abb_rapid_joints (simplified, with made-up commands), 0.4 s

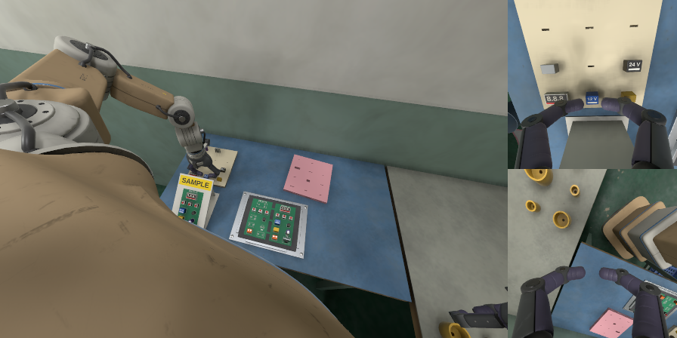R joints 109 45 -117 124 -71 3 29, 318 -292 201, 0 0 -100, -74 67 0, 18, tips 0 -18 130, 0 17 131. L joints 77 71 -122 104 -48 -14 -123, 254 456 29, 0 0 -100, 46 -89 0, 23, tips 0 20 130, 0 -19 130. Torso joints 598. Base. Head 40 55. Camera 72 47 656, 44 37 -82, 64 -77 0
T_ROB_R: MoveAbsJ [108.9,44.7,-117.4,124.2,-71.0,3.2,29.2], v10, fine, tool0;
T_ROB_R: g_MoveTo 18.1;
T_ROB_R: Set_thumb [0.0,-17.8,129.9];
T_ROB_R: Set_index [0.0,16.9,130.7];
T_ROB_L: MoveAbsJ [77.5,70.8,-121.8,104.5,-47.6,-14.2,-123.2], v10, fine, tool0;
T_ROB_L: g_MoveTo 23.0;
T_ROB_L: Set_thumb [0.0,20.2,129.6];
T_ROB_L: Set_index [0.0,-19.4,130.4];
Set_torso [597.6];
Set_base [0.0,0.0,0.0];
Set_head [39.9,55.0];

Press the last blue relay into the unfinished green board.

T_ROB_R: g_MoveTo 18.0;
T_ROB_R: Set_thumb [0.0,-17.6,130.0];
T_ROB_R: Set_index [0.0,16.7,130.3];
T_ROB_L: MoveAbsJ [76.0,69.9,-122.0,103.2,-45.8,-14.3,-123.8], v30, fine, tool0;
T_ROB_L: g_MoveTo 23.2;
T_ROB_L: Set_thumb [0.0,20.3,129.6];
T_ROB_L: Set_index [0.0,-19.3,130.3];
Set_head [39.8,55.0];
